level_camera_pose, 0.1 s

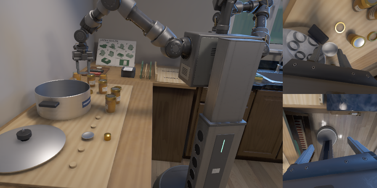R 530 173 1373, 0 100 0, 98 0 19, 110. L -331 323 1112, 0 100 -1, 87 0 50, 50. Base. Camera 508, 2 37 93, 100 -7 0
R633543593500600500598500519110 L417581528500600499587500550050 B500500500

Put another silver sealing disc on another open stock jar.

L421582545499600500582501558040
